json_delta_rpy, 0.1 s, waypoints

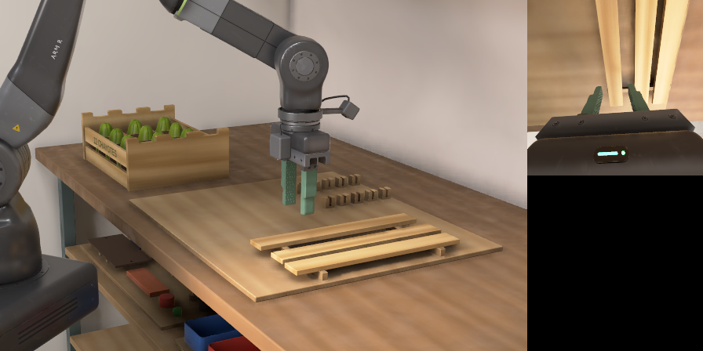R 250 -456 87, 0 0 -100, -62 -79 0, 47. Camera -1004 -939 505, 88 38 -27, 40 -92 1

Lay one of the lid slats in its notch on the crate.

{"arm": {"position": {"x": 19.0, "y": -15.1, "z": -8.1}, "rotation": {"roll": -0.2, "pitch": 0.0, "yaw": 0.6}}}
